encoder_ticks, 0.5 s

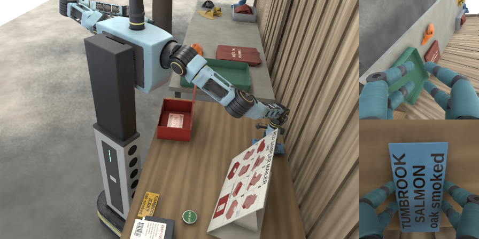R joints 19 61 -33 57 72 -67 -43, 400 -573 803, 0 0 -100, 90 44 0, 69, tips 18 -42 131, 19 43 131, -19 43 131, -19 -42 131. L joints 32 101 -40 130 52 -35 -125, 513 350 1127, 80 -9 -60, 60 0 80, 14, tips 19 16 131, 19 -15 131, -19 -15 131, -19 15 131. Torso joints 793. Base. Camera -730 -811 1770, 64 46 -62, 62 -78 6
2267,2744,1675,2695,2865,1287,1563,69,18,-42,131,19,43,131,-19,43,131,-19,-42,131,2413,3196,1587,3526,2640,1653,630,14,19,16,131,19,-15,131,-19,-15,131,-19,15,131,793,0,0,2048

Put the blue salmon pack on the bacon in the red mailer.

2019,3094,1721,3125,3063,1382,1820,54,18,-32,131,19,26,130,-19,24,130,-19,-24,130,2413,3196,1587,3526,2640,1654,630,15,19,16,131,19,-15,131,-19,-15,131,-19,16,131,793,0,0,2048
